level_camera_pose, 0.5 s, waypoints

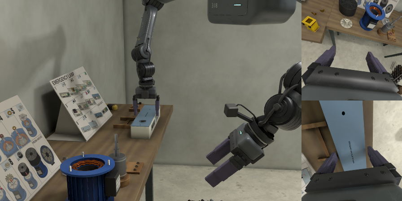R -28 492 1811, 0 100 1, 99 0 -14, 94. L 140 371 859, -70 69 19, 16 -11 98, 94. Base. Camera 1383, 0 23 97, 100 2 0
R493623703500600501599500486094 L535593465430569519516489598094 B500500500

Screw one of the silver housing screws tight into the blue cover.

R491612714493599510600507505054
